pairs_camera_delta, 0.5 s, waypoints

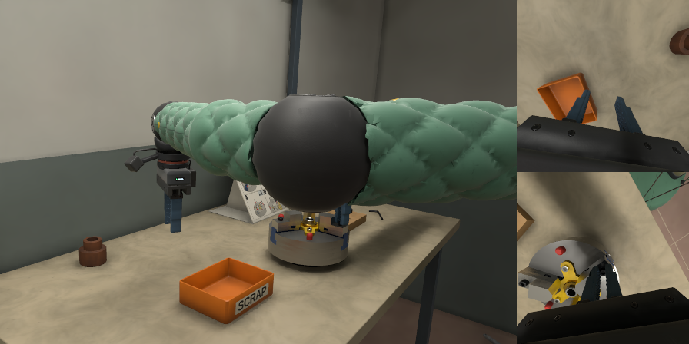R 208 117 1069, -5 98 20, 47 20 -86, 11. L -181 106 902, -5 98 21, -41 -21 89, 46. Base. Camera 451, 5 -98 -21

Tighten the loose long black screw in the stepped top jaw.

R: position x=-1 y=+0 z=-3 rotation rx=-2.8 ry=+60.8 rz=+13.2 grip=-11 | L: position x=+0 y=+0 z=+0 | base forward=+0 left=+0 turn_left=+0.0
